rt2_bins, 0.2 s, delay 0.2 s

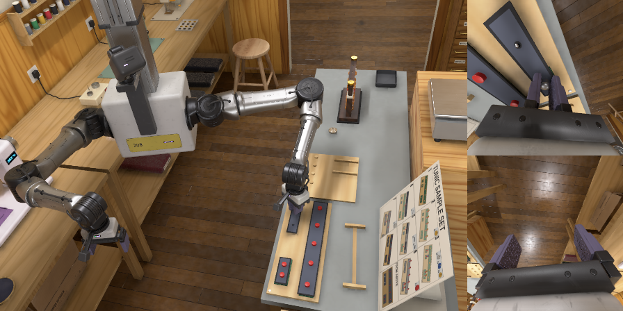R 576 -71 237, 0 0 -100, 0 -100 0, 94. L 317 517 35, 0 0 -100, -82 -58 0, 17. Base. Camera 1348 426 1243, -74 -8 -66, 1 99 -12

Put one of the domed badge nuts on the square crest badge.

0 128 128 128 128 128 128 0 128 128 128 128 128 38 225 128 128 128
